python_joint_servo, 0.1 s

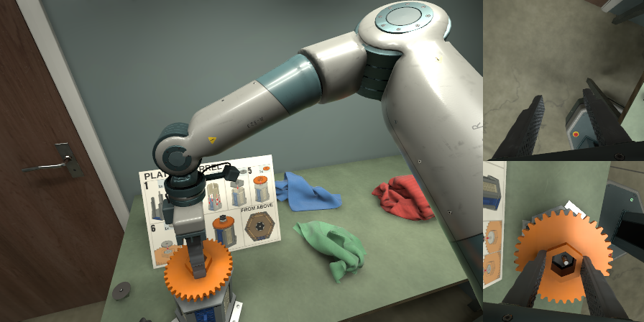R joints 120 4 -109 113 -60 65 -4, 406 67 207, -12 -2 -99, -98 -16 12, 49. L joints 137 94 -113 113 -83 113 -120, 382 590 257, 0 0 -100, 63 -78 0, 58. Torso joints 679. Base. Camera 143 -4 625, 84 -7 -54, -8 -100 0
right.servo_j([2.086, 0.078, -1.907, 1.976, -1.043, 1.136, -0.067])
right.gripper.move(0.049)
left.servo_j([2.384, 1.643, -1.973, 1.979, -1.457, 1.965, -2.088])
left.gripper.move(0.058)
torso.move(0.679)
base.move(0.000, 0.000, 0.000)

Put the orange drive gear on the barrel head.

right.servo_j([2.084, 0.077, -1.909, 1.979, -1.047, 1.132, -0.064])
right.gripper.move(0.039)
